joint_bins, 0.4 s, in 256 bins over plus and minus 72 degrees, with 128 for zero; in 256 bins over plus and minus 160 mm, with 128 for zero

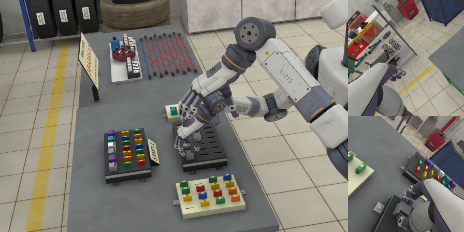R joints 23 33 -23 113 27 -83 25, 550 -220 917, 1 0 -100, 99 12 1, 22, tips 15 29 124, 24 66 125, 6 65 125, -10 43 56, -22 42 51. L joints 129 58 -82 96 92 -100 39, 500 304 1366, 0 0 -100, -100 0 0, 96, tips 15 12 123, 21 -106 124, 4 -106 125, -13 -107 122, -28 -104 102. Torso joints 735. Base. Camera 563 1287 1922, 2 -87 -49, -100 2 -8

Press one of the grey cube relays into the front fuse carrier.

125 128 127 125 126 134 127 19 128 130 127 128 126 127 128 126 128 128 128 128 128 128 128 128 127 128 127 128 128 128 255 128 128 128 128 128 128 128 128 128 128 128 128 128 128 128 128 128 128 128
